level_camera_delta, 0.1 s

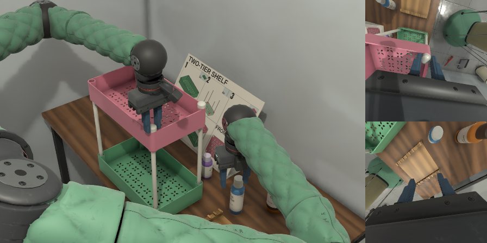R 147 932 969, 0 100 0, 97 0 25, 55. L -79 773 1014, 0 100 0, -80 0 -60, 22. Base. Camera 1879, 0 60 80, 100 0 0

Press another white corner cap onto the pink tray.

R500500500500500500500 L500500500500500500518 B500500500
